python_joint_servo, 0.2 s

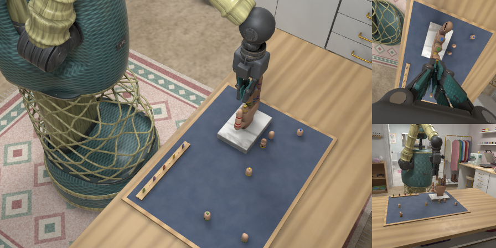R joints 161 -12 -1 103 12 -58 95, 701 -143 230, 0 -2 -100, 99 -15 0, 5. Torso joints 466. Camera 912 -982 1168, -26 56 -79, 90 43 1
arm.servo_j([2.801, -0.204, -0.013, 1.793, 0.202, -1.014, 1.666])
arm.gripper.move(0.005)
torso.move(0.466)

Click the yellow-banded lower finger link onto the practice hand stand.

arm.servo_j([2.798, -0.185, 0.009, 1.807, 0.175, -0.993, 1.719])
arm.gripper.move(0.000)
